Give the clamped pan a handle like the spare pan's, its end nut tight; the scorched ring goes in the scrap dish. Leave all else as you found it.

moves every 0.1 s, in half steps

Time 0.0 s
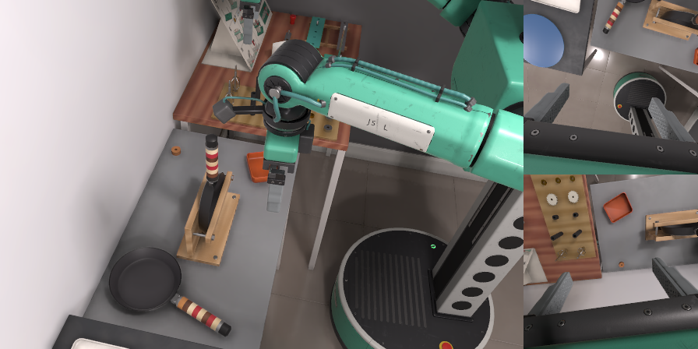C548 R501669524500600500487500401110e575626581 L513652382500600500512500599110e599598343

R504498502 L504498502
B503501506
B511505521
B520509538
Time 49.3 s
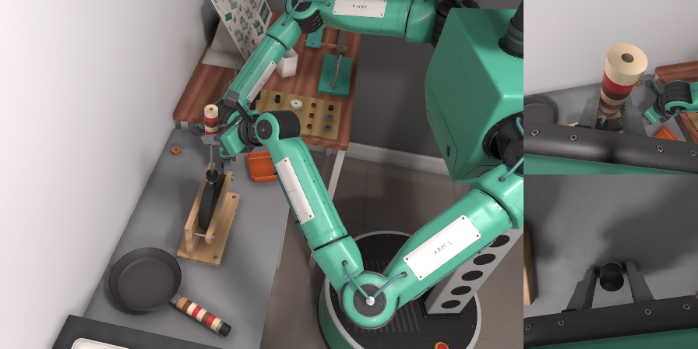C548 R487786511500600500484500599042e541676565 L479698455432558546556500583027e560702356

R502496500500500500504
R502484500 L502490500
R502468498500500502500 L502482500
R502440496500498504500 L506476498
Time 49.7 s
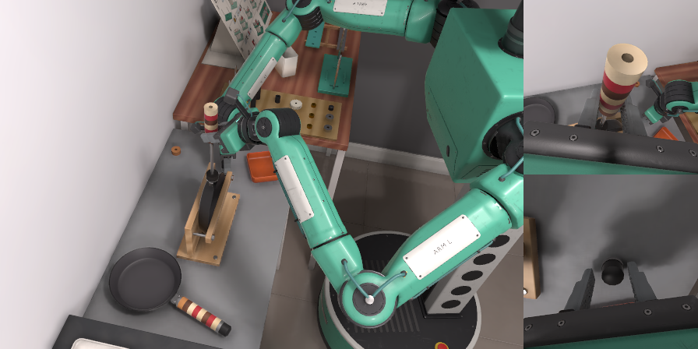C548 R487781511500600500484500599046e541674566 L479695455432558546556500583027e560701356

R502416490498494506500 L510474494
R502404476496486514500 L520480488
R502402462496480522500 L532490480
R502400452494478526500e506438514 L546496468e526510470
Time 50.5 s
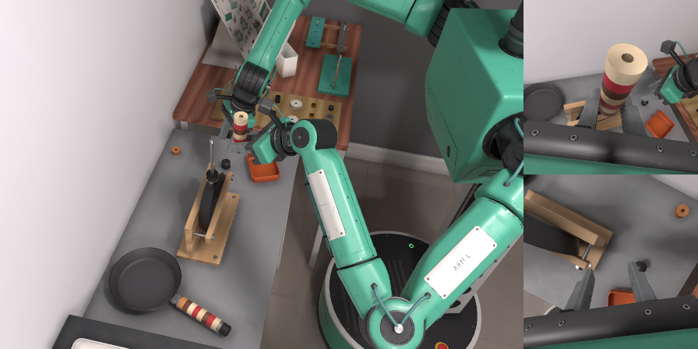C548 R488741491469594484456500590046e545650575 L497692443432557546556500583027e569701344

R509426422486480526500 L562498460
R509430414486480526500e494484486 L556498464
R511438410484478526500e490488478 L548498468
R505450412484480522500e488496476 L534496478
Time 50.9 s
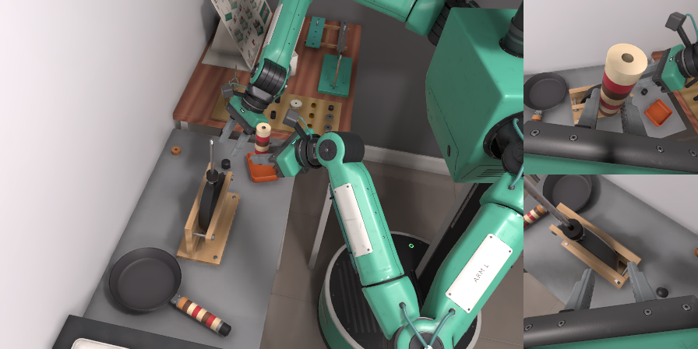C548 R489728475456585471444500583046e544646572 L507692435432557546556500583027e578700334

R497464418486484518500e484510470 L522498488
R484488430488490514500e480518460 L510500496
R474508440492492508500
R474516460496496504500
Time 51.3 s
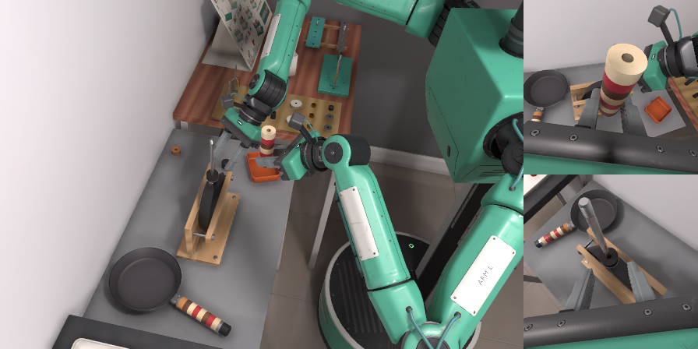C548 R486724459451577459436500577046e540649564 L510692434432558546556500583027e580699331

R480516478
R490508492
hold
hold
hold
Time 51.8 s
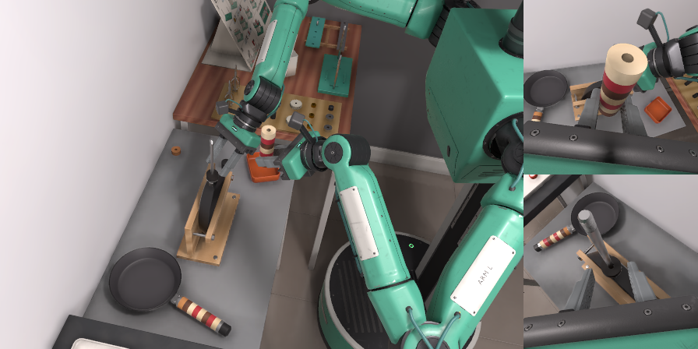C548 R483727455451577459436500577046e538651561 L510692434432558546556500583027e580699332

hold
hold
R502500502
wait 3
R496504496
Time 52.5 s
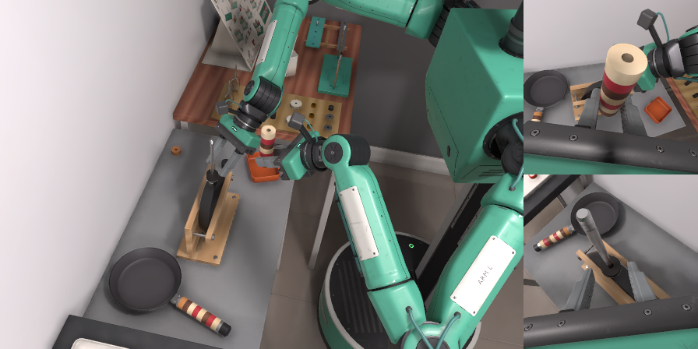C548 R483727456451577459436500577046e538651561 L510692434432558546556500583027e580699332

R490512490
R486516488
R486514490
R494506494
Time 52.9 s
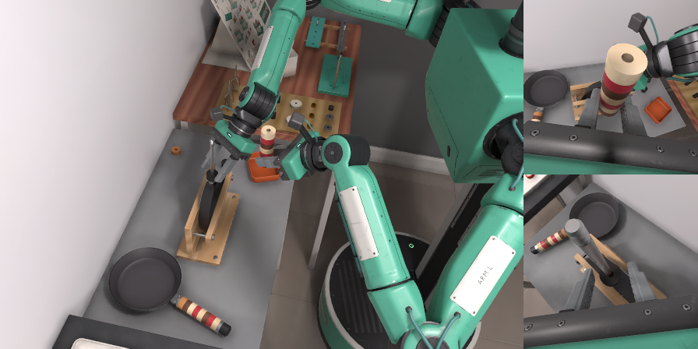C548 R479730453451577459436500577046e537654557 L510692434432558546556500583027e580699332

hold
hold
R502498502500500500460
R500498502500500500460
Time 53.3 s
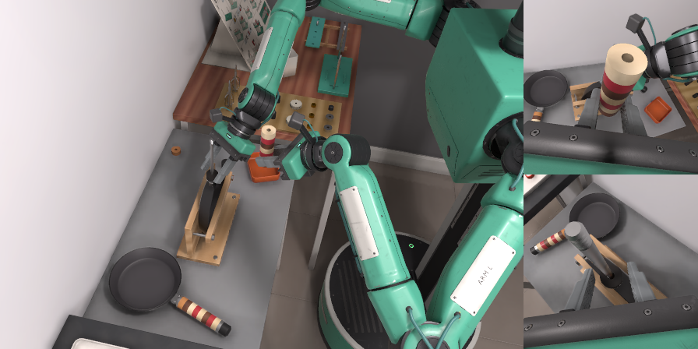C548 R479731453451577459436500577036e537654557 L510692434432557546556500583027e580699332

R502498502500500500465
R502498502
R502496502
R502486502
R502470502e500480496
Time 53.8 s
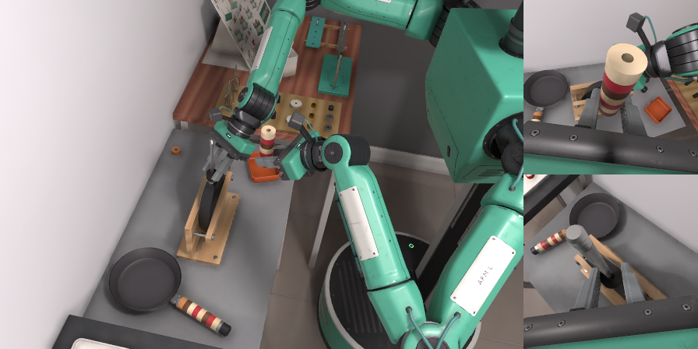C548 R479730453451577459436500577029e537653557 L510692434432558546556500583027e580699332

R502446502e502464498
R502424502e506454504
R502414502e508454506
R502412502e510452506
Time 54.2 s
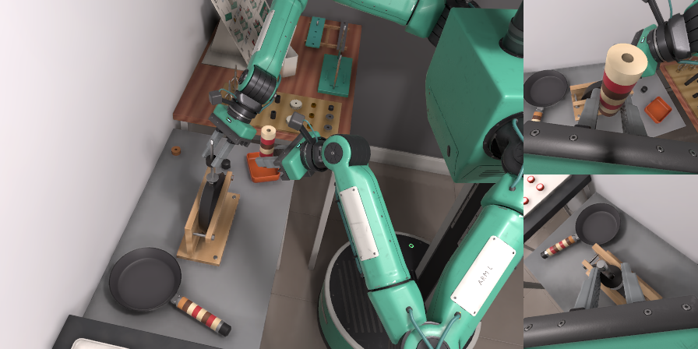C548 R479715453451577459436500577029e538644559 L510692434432557546556500583027e580699331

R502412502e510454504
R502412502e510456502
R504424504e510462502
R504438506500502500500
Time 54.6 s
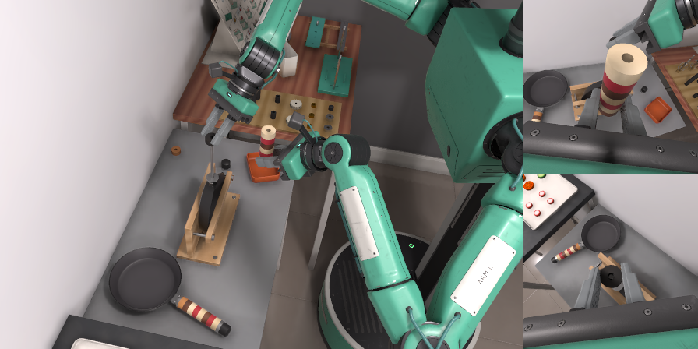C548 R479697453451577459436500577029e541634560 L510692434432557546556500583027e580699332

R510468514500506500500
R516496524500512500500
R524526540500518500500
R532544552500524500500
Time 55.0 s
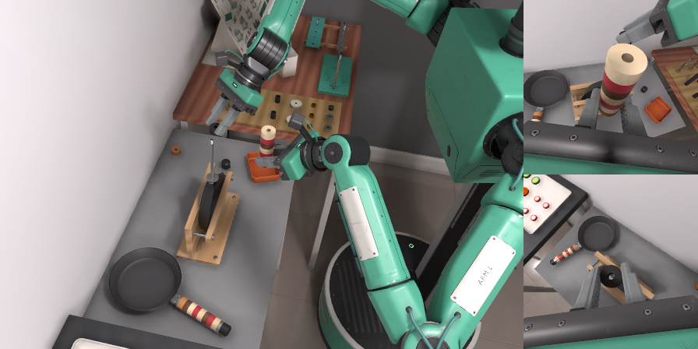C548 R482696458447577463443500582029e543632564 L510692434432557546556500583027e580699332

R538556564500532500500
R542564572500536500500e508526534
R545566574500536500500e506534530
R542568572500536500500e504540528
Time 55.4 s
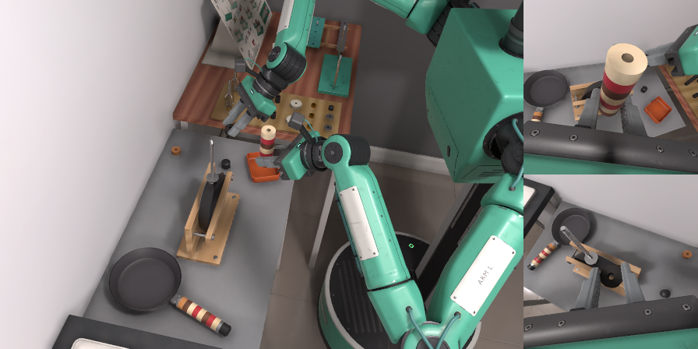C548 R491709473440577478466500594029e545638571 L510692434432557546556500583027e580699332

R540572570500536500500e502544522
R536576568500534500500e502548520
R534578566500534500500e500552512
R532580564502534500500e498552508
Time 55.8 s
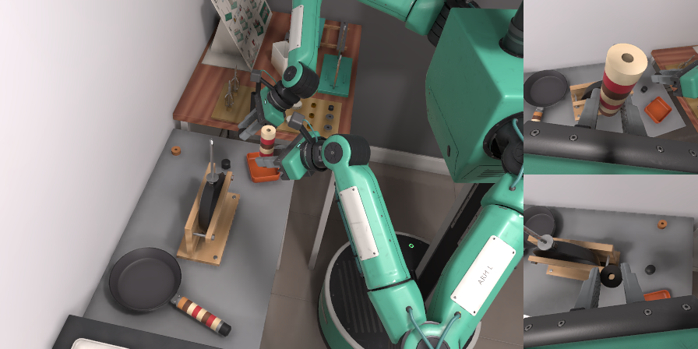C548 R499726488436577494491501600029e546648576 L510692434432558546556500583027e580699332

R530582560502534500500e498558506
R528584560500534500500e500562506
R526586560500534500500e502562504
R526586558500534500500e502558502
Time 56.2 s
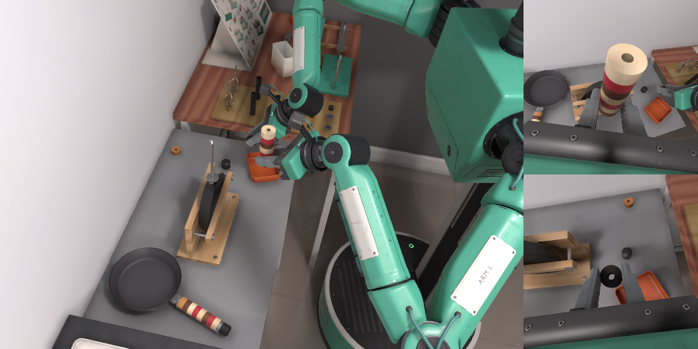C548 R505745501437577511517500598029e546661578 L510692434432558546556500583027e580699332

R526586556500532500500e506562504
R524586554500532500500e506562498
R520586544500526500500e504558492
R514578528500516500500
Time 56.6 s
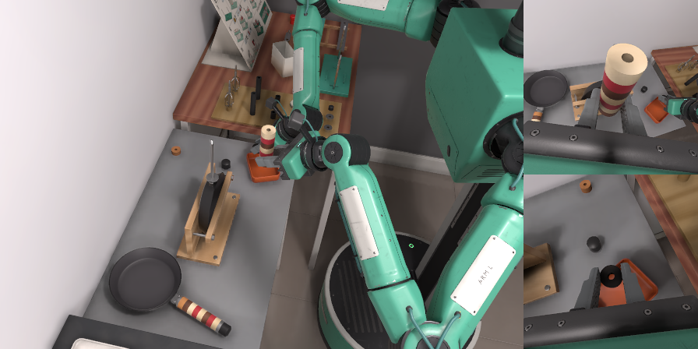C548 R510765513441577525540500592029e547674578 L510692434432558546556500583027e580699332

R508556514500508500500
R506536506
R504516500
hold
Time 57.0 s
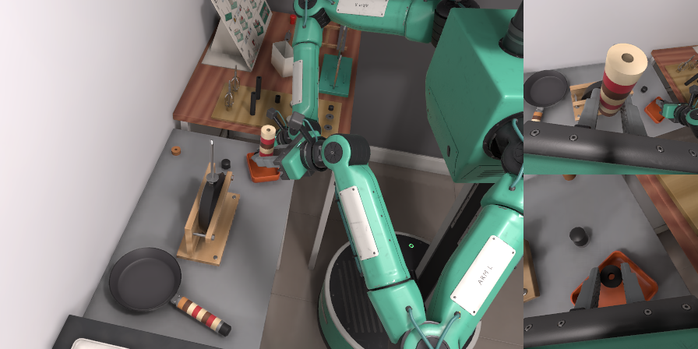C548 R511774514442577528543500590029e548680577 L510692434432558546556500583027e580699332

hold
hold
hold
R508508496
R516518494
